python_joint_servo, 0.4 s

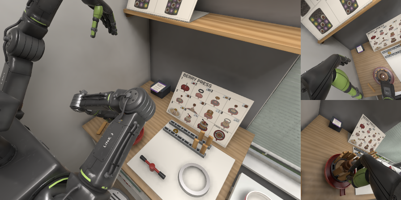R joints 111 -1 -105 110 80 -97 137, 385 38 1033, -1 -1 -100, 88 -48 0, 0, tips 15 36 124, 16 55 125, 6 45 63, -11 43 56, -22 42 51. L joints 137 3 -86 29 96 -113 33, 499 94 1439, -22 -3 -97, -97 -9 22, 96, tips 15 12 123, 21 -106 124, 4 -106 125, -13 -107 122, -28 -104 102. Torso joints 458. Base. Camera 107 -417 1651, 58 43 -69, 58 -81 -2
right.servo_j([1.943, -0.015, -1.828, 1.918, 1.402, -1.687, 2.383])
right.gripper.move(0.000)
right.move_thumb(0.015, 0.036, 0.124)
right.move_index(0.016, 0.055, 0.125)
right.move_middle(0.006, 0.045, 0.063)
right.move_ring(-0.011, 0.043, 0.056)
right.move_little(-0.022, 0.042, 0.051)
left.servo_j([2.389, 0.052, -1.501, 0.505, 1.669, -1.972, 0.569])
left.gripper.move(0.096)
left.move_thumb(0.015, 0.012, 0.123)
left.move_index(0.021, -0.106, 0.124)
left.move_middle(0.004, -0.106, 0.125)
left.move_ring(-0.013, -0.107, 0.122)
left.move_little(-0.028, -0.104, 0.102)
torso.move(0.458)
base.move(0.000, 0.000, 0.000)

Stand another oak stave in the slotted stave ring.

right.servo_j([1.943, -0.009, -1.830, 1.923, 1.400, -1.686, 2.382])
right.move_thumb(0.017, 0.047, 0.120)
right.move_index(0.018, 0.044, 0.121)
right.move_ring(-0.011, 0.043, 0.055)
right.move_little(-0.021, 0.042, 0.051)
